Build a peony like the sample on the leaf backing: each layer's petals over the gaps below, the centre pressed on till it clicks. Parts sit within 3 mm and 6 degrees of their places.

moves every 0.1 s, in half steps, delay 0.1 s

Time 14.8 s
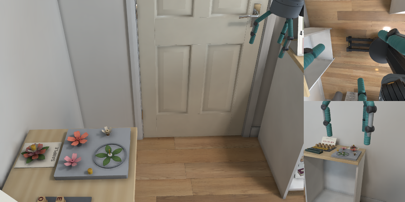C537 R607633511486599503573508568128e644588465

hold
B503500500
B510500500
B520500500
B531500500
B541500500
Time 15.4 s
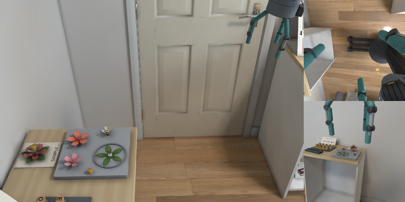C537 R602633511486599503573508568128e640588465

B549500500
B555500500
B560500500
B565500501
B568500501
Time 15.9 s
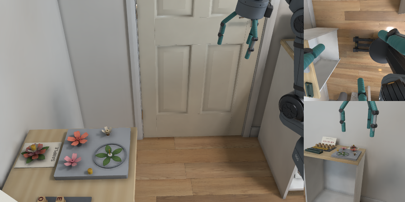C537 R573633511486599503573508568128e613588465

B569500500
B569500500
B567500500
B563500500
B558500500
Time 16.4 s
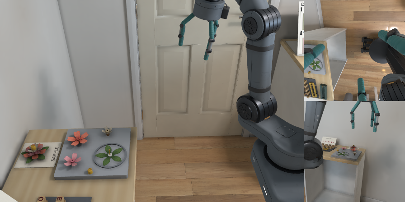C537 R536633511487599503573508568128e576588465

B551500500
B544500500
B535500501
B526500501
B515500500
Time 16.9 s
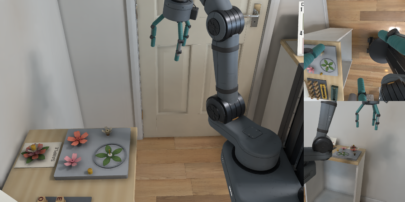C537 R511633511487599503573507568128e550588465

B506500500
hold
hold
hold
hold
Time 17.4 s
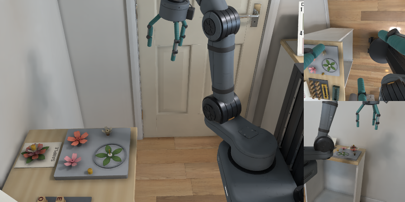C537 R510633511486599503573508568128e546588465

R490506495501498502460
R479512489503496503460
R458524480509492507460
R439534470513488512460
R424540463517484517464
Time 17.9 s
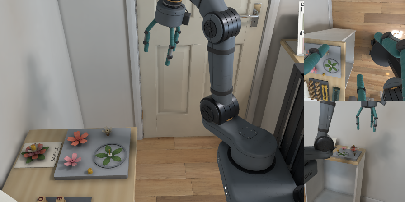C537 R503637509483598507569507572108e546588460

R416544459521482520500
R413546458522480524500
R413546458525478525500
R414548460524478523500e522504451
R413550456521480522500
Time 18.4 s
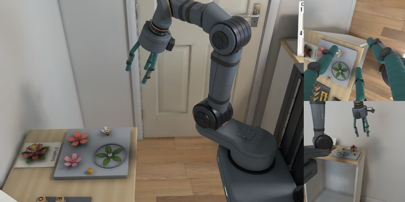C537 R480650498462590520554504584077e548588443

R413552456517482517500
R413554456512484510500
R414558456505482496500
R418560454497482480500
R421560457492482473500
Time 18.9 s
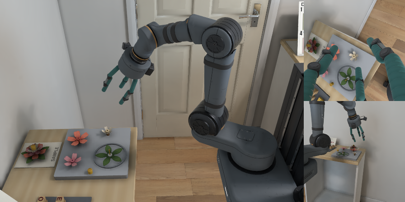C537 R458664487454586521539498592077e542587439

R426558458491480471500
R431556460492480469500
R434554461492480469500
R432556462491480471500
R433556464492480473500
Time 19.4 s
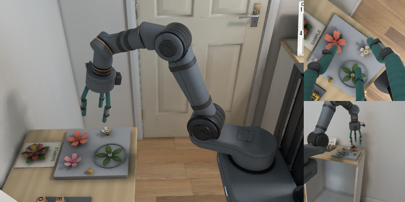C537 R438680476480598507521497598077e509594447

R436550467493482475500
R441544469495486481500
R454536475498490488500
R468524482497494493500
R481512490
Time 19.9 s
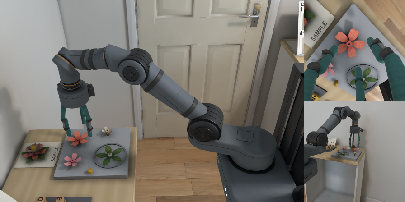C537 R424692468499600501508499600077e482614450

R488506496
hold
R498500501500500500500
hold
hold
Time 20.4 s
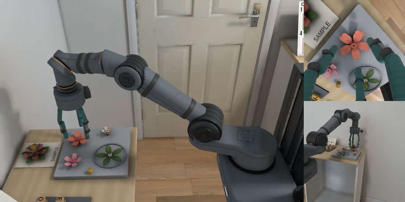C537 R422693467500600500507500600077e478620450

R500506500
R500514500
R500526500
R502532499
R502530499
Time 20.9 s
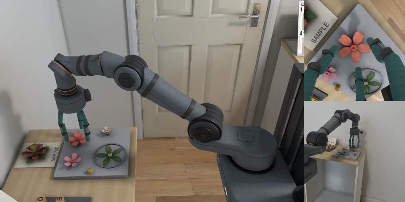C537 R422697467500600500507500600077e478620450

R502520499
R500512500
R500506500
R500504500
hold
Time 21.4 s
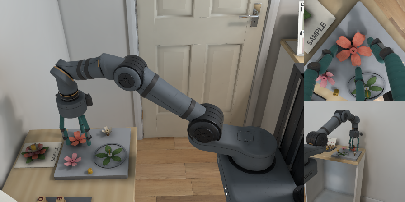C537 R422701467500600500507500600077e478620450

R500500500500502500500
R500500500500502500479
hold
hold
hold
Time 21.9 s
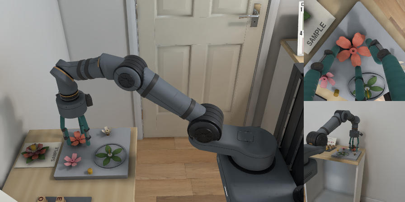C537 R422701467500600500508500600066e478620450

hold
hold
R500500500500500500494
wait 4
R500490500500498500500
R502478499
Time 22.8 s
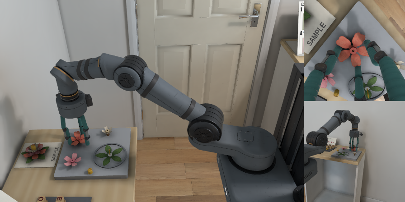C537 R422701467500600500508500600061e478620450

R506468498500490500500
R516466492500482500500
R538474481500474500500
R559488469500470500500
R570498465499466498500
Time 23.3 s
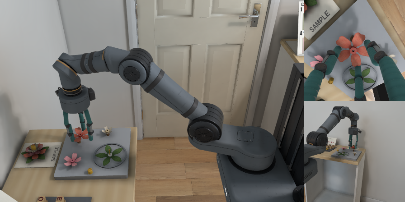C537 R428694464499600500492500600061e482613448

R570500465499464498500e555450487
R568502465499464498500
R568502465499466498500
R562500467499470498500
R555500470499476496500
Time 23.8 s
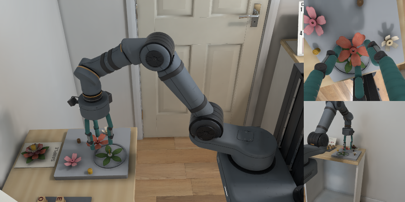C537 R446694454499600500461499592061e498599443

R545502478499484496500
R532502483499488498500
R520500490
R510500494
R504500499499498498500
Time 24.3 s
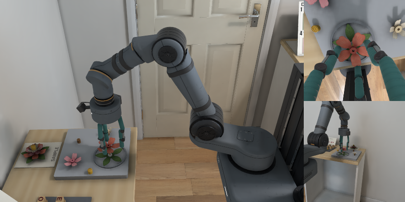C537 R455695450500600500450500587061e506594441

hold
R500500500
hold
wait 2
R497506499500502500500
R497510497
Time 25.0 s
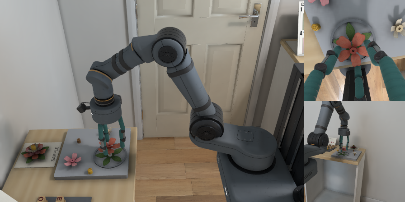C537 R455695449500600500449500586061e506594441

R497512499500502500500
R500514500
R502518499
R500524500
R500526500
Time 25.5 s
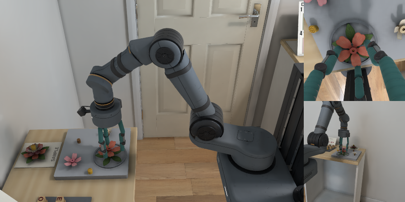C537 R455699449500600500450500587061e505595441

R500524500
R500518500501500502500
R500510500501500502510
R500504500500500500508
R500502500
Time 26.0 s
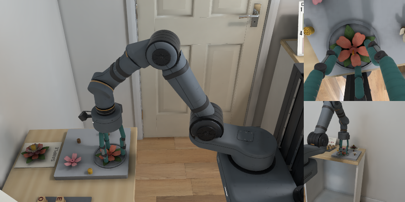C537 R455704449500600500450500587065e502596441

hold
hold
hold
R500488500
R500476500
R495464498500496500500
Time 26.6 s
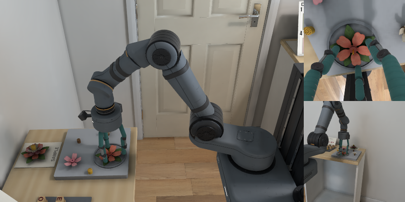C537 R455702449500600500450500587070e502596441

R485458495500494500500
R459470488500490500500
R433488481500488500492
R413502475500486500500
R408506473500484500500
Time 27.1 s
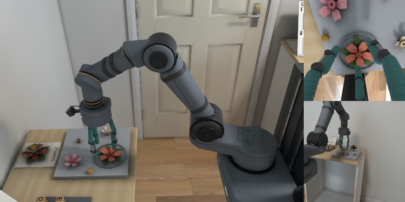C537 R444695446500600500444500583068e500597439

R415504473500484500500
R422504476501488502500
R440502482501492502500
R457502489501494502500
R474500495
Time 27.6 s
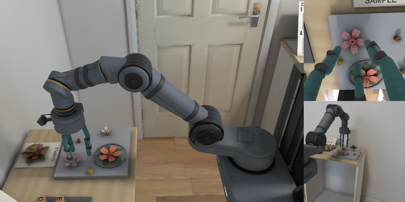C537 R425696440501600500435501576062e482611435

R486500497
hold
hold
hold
R500508500
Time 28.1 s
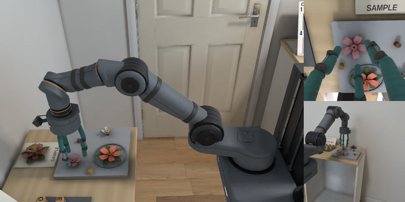C537 R422696439500600500434500575062e480614434

R498514501
R498520501500502500500
R500520500
R500516500
R498508501
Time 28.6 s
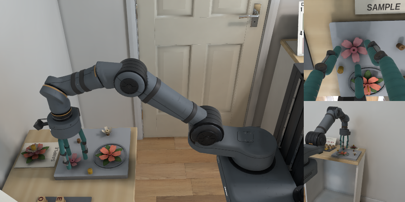C537 R422700439501600500435500576062e479614434

hold
R500500500
R500500500498502501480
hold
R501500502500500500500
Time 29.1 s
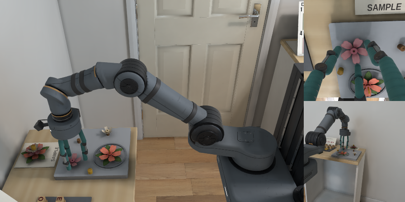C537 R422701439500600500435500576059e479615435

hold
hold
hold
R500500500500500500494
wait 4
R500490500
R502480499500498500500
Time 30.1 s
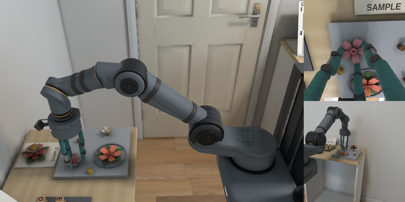C537 R422701440500600500435500576047e479615435

R509470501500492500500
R520468507500486500500
R547478516500478500500
R573492523500472500500
R585500527499468498500
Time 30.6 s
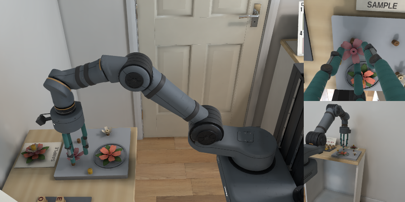C537 R427695441500600500427500569047e484609436

R588500528499468498500e565458529
R578502526499470498500
R569502523499476498500
R553502516499484496500
R536500510501490497500
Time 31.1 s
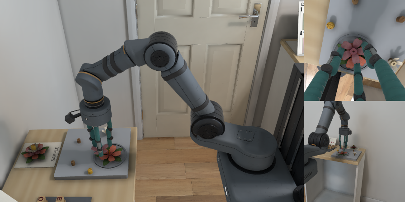C537 R448695448499600500411499546047e502597442

R523500508501494497500
R512500504
hold
hold
R500500500
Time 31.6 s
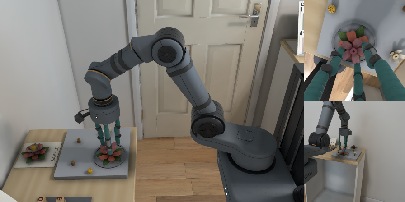C537 R454695450500600500409500542047e506595443

hold
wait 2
R501502502
R501504502
R501508502
R501512502
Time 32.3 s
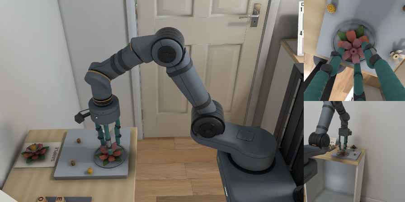C537 R454695450500600500409500542047e506595443

R500520500
R500524500
R500520500
R500512500
R500508500
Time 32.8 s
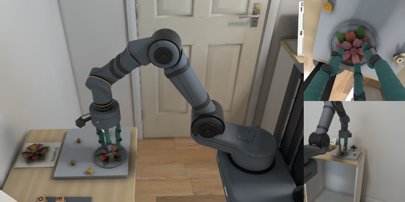C537 R454700450500600500409500542047e503596443

R500504500500500500510
R500502500500500500508
hold
hold
hold
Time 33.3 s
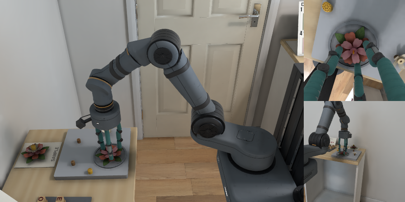C537 R454701450500600500409500542055e503597443

hold
R500490500
R500480500
R498474505500498500500
R497472514500496500500
R493482537500494500500
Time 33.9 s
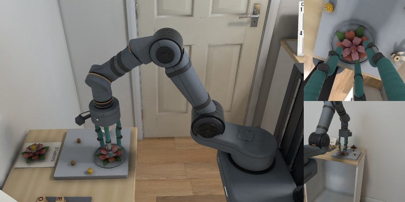C537 R454697451500600500409500541055e504596443

R489494560500492500493
R485502579498490501500
R485504583498488501500
R487502578500490500500
R488502564500492500500
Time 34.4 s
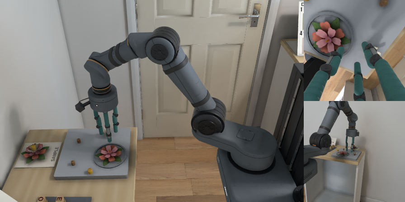C537 R451696469500600499406501533048e502599452

R489502549501494502500
R492502535503496501500
R497500520
R497500510
hold
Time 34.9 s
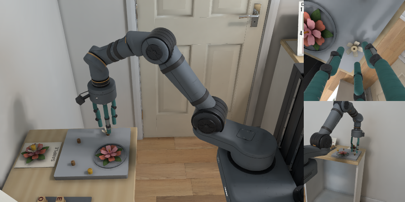C537 R449696479500600500404500529048e500602459

hold
R500500500
hold
R500502500
R500506500
R501512497
R501518497
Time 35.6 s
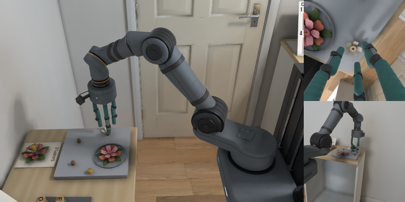C537 R449697479500600500404500529048e500602459

R499518498500502500500
R499514498
R502508499
hold
R500500500
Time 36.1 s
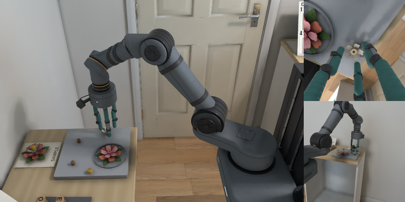C537 R449700479500600500405500530048e498603459

hold
R500500500500500500481
R500500500
hold
hold
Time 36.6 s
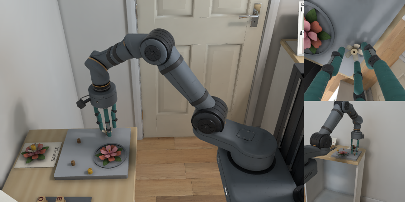C537 R449700479500600500405500530041e499603459

hold
hold
hold
hold
R500490500
R499478498500496500500
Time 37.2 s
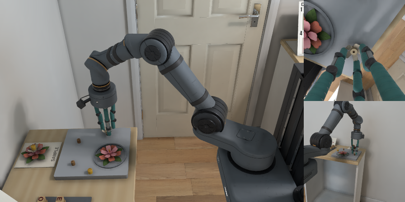C537 R449700479500600500405500530033e499603459

R503470490500488500500
R504468477500480500500
R506478455500470500500
R509494434499466498500
R511502427499464498500
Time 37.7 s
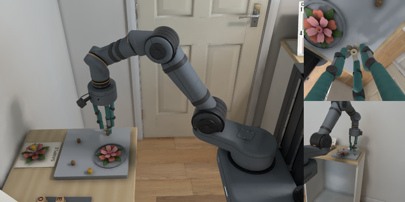C537 R450694472500600501401499512033e502600456

R510502430500464500500
R511500438498468501500
R509500445497474499500
R506502455499482498500
R505502464499486498500
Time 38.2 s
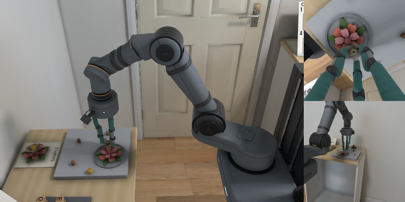C537 R452694455500600500401500484033e505596447

R503500475e505498496
R501500487498496501500
hold
hold
hold
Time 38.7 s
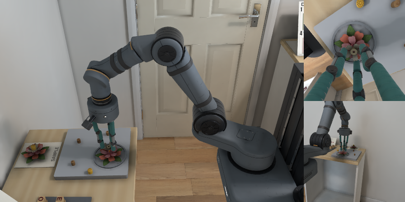C537 R453694450500600500402500478033e506596445

R500502500
R500504500
R501508497
R501512497
R500514500
R500516500
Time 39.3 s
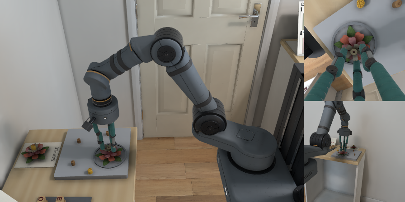C537 R453696450500600500402500479033e505596445

R500512500
R500508500500500500510
R500504500500500500509
hold
hold
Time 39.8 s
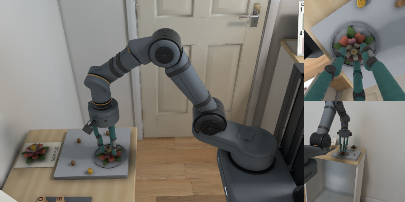C537 R453699450500600500402500479041e504597445

hold
hold
R500490500
R500482500
R496480495
R491484488
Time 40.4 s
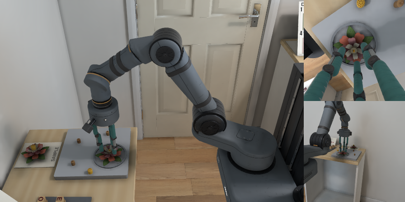C537 R453697450500600500402500479043e505596445

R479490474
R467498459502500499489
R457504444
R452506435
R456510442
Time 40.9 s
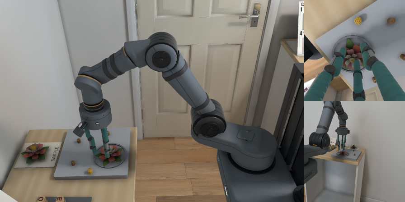C537 R446695441500600500402500479035e500598440

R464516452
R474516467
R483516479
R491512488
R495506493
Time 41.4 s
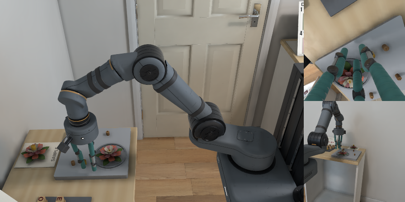C537 R437699430501600501402501479032e491603432

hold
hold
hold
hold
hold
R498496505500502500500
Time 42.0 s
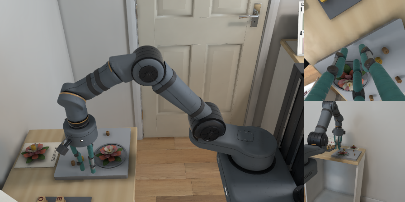C537 R437699429500600500402500479032e491604432

R492490512500504500500
R479492529500510500500
R468498544500514500500
R462502553500518500500
R466502550500518500500
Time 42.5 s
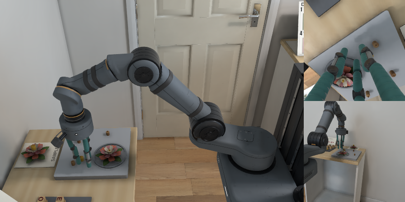C537 R432698436500600500401500487032e488606435

R474502538500514500500
R480506525501508502500
R488508513501504502500
R496506506
R499502503
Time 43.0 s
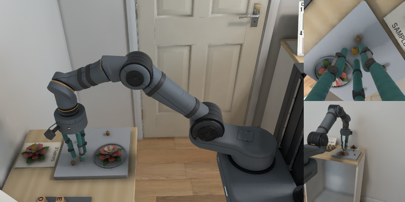C537 R426699444501600500400501496032e483611439

hold
hold
R500506500
R500514500
R500518500
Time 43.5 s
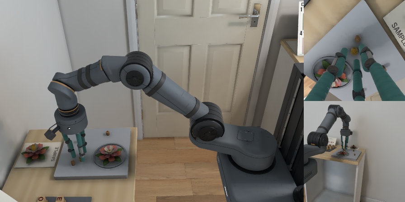C537 R426700444500600500400500496032e483611439

R500518500
R500514500
R502508499
hold
R500500500
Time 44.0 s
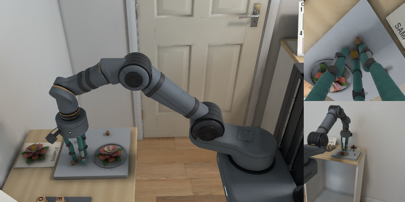C537 R427704444500600500400500496032e482612439

hold
R500502500500500500476
hold
hold
hold
hold
